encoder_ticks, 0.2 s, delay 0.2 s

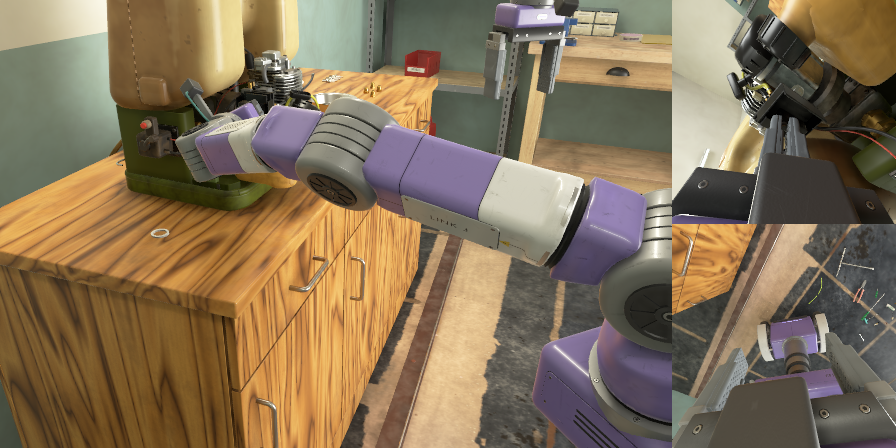R joints -30 33 3 73 -18 85 35, 459 3 1114, 0 0 -100, 0 -100 0, 94. L joints 38 62 24 43 64 52 95, 735 363 1039, 84 -54 0, 48 74 -48, 8. Torso joints 179. Camera -249 623 1315, 82 -36 -44, -39 -92 1
1708,2426,2077,2877,1839,3018,2452,94,2481,2758,2320,2533,2775,2639,3126,8,179

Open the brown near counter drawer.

1709,2424,2077,2878,1839,3018,2452,94,2500,2769,2379,2530,2720,2626,2543,0,179
